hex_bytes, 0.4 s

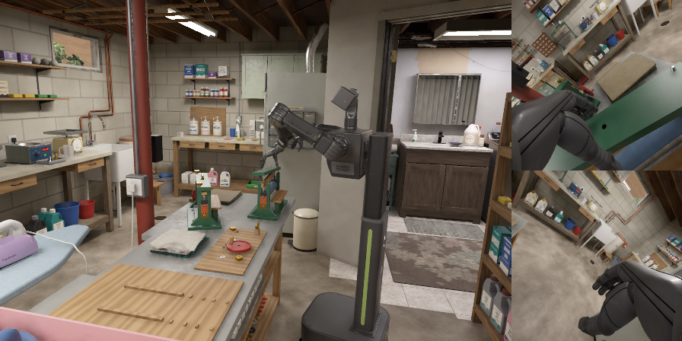R 295 365 2553, -13 98 14, -76 -19 62, 44, tips 12 11 105, 18 67 105, 4 67 105, -11 68 102, -23 70 92. L 90 397 2049, -1 100 3, 97 2 -24, 77, tips 13 6 105, 18 -84 106, 4 -84 106, -11 -84 102, -23 -81 89. Base. Camera 667, 0 20 98, 100 -2 0

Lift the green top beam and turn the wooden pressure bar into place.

80080080080080080075E80080080080080080080080080080080080080080080090F7638286B16B491E0007FF8337F18017BF7F37FF7C38007FF7BF7F77F57BF7DD800800800
